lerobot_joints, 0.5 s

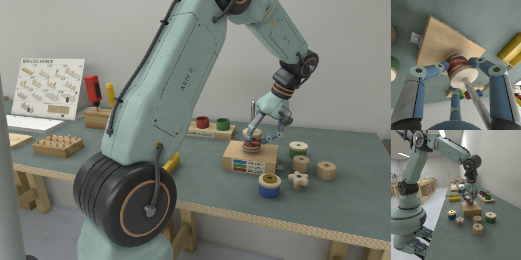R joints 26 24 91 27 68 -129, 457 -131 102, 0 39 -92, 0 92 39, 48, tips 0 -24 147, 32 17 148, -32 17 148. Torso joints 167. Base. Camera -312 -226 458, 86 33 -40, 34 -94 -5
{"j1.pos": 26.2, "j2.pos": 24.1, "j3.pos": 91.2, "j4.pos": 27.3, "j5.pos": 68.0, "j6.pos": -129.3, "grip.pos": 34, "thumb_x.pos": 0.0, "thumb_y.pos": -23.9, "thumb_z.pos": 146.5, "index_x.pos": 31.9, "index_y.pos": 17.3, "index_z.pos": 148.3, "middle_x.pos": -31.8, "middle_y.pos": 17.0, "middle_z.pos": 148.3, "t1.pos": 167.0, "forward.pos": 0.0, "left.pos": 0.0, "turn_left.pos": 0.0}

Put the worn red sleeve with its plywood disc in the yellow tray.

{"j1.pos": 26.9, "j2.pos": 19.5, "j3.pos": 86.2, "j4.pos": 25.9, "j5.pos": 76.8, "j6.pos": -125.5, "grip.pos": 23, "thumb_x.pos": 0.0, "thumb_y.pos": -22.4, "thumb_z.pos": 145.0, "index_x.pos": 22.3, "index_y.pos": 14.5, "index_z.pos": 146.4, "middle_x.pos": -22.5, "middle_y.pos": 14.1, "middle_z.pos": 146.5, "t1.pos": 167.1, "forward.pos": 0.0, "left.pos": 0.0, "turn_left.pos": 0.0}
